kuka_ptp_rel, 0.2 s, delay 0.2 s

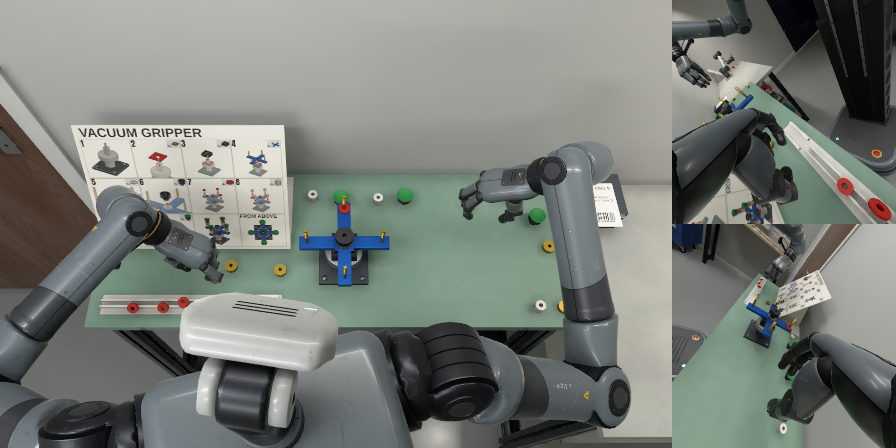R joints -21 52 40 120 97 -98 -52, 359 -453 213, 0 0 -100, 50 87 0, 46, tips 17 15 123, 26 78 125, 6 78 125, -13 40 66. L joints 31 54 -39 117 96 -82 -64, 425 114 111, -1 0 -100, 48 88 -1, 18, tips 17 -23 108, 26 -71 109, 6 -44 75, -13 -40 66. Torso joints 749. Camera -39 -46 1141, 43 -12 -89, -25 -97 0

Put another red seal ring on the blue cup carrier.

R: PTP_REL {A1 0.00, A2 -0.01, A3 0.01, A4 -0.07, A5 0.01, A6 -0.01, A7 -0.07}
R: GRIP(46.1)
L: PTP_REL {A1 -1.70, A2 -0.20, A3 -1.16, A4 -2.06, A5 -1.34, A6 0.79, A7 -4.60}
L: GRIP(17.8)
